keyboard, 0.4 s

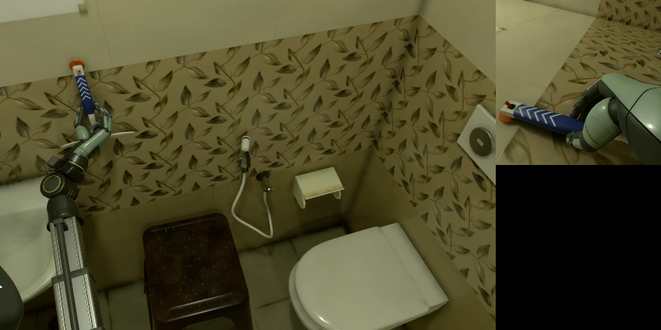R -408 800 876, -29 -39 88, 95 4 32, 19, tips 15 29 125, 24 63 125, 7 63 125, -10 43 56. Camera 1886, 2 76 65, 100 -3 0

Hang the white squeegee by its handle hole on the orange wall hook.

> z6 thumb -1 -8 1 index 0 6 1 middle 0 6 1
